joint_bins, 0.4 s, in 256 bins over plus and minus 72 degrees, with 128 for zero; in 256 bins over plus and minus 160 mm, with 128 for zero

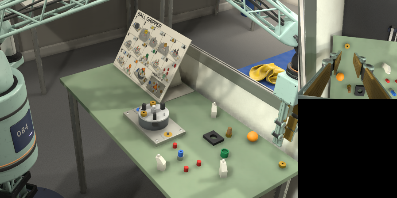R joints -10 62 62 0 57 52, 1022 175 886, -1 0 -100, -67 -74 1, 41. Torso joints 157. Base. Camera 865 -923 1693, -23 80 -55, 96 28 1

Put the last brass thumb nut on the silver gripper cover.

129 134 123 128 127 78 59 128 128 128 128
